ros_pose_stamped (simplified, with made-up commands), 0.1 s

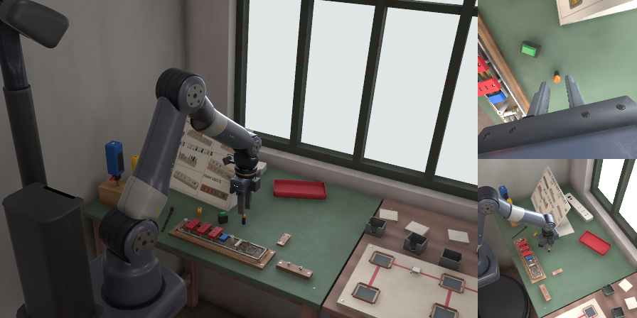R 486 -93 61, 0 0 -100, 100 -1 0, 29. Base. Camera -666 -685 882, 79 42 -45, 48 -87 3
pose: {position: {x: 0.4860, y: -0.0932, z: 0.0608}, orientation: {x: 0.712, y: 0.702, z: 0.000, w: 0.000}}
gripper: {position: 0.0285}
base: {forward: 0.0000, left: 0.0000, turn_left: 0.000}

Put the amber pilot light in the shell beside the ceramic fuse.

pose: {position: {x: 0.4853, y: -0.0939, z: 0.0609}, orientation: {x: 0.710, y: 0.705, z: -0.001, w: 0.000}}
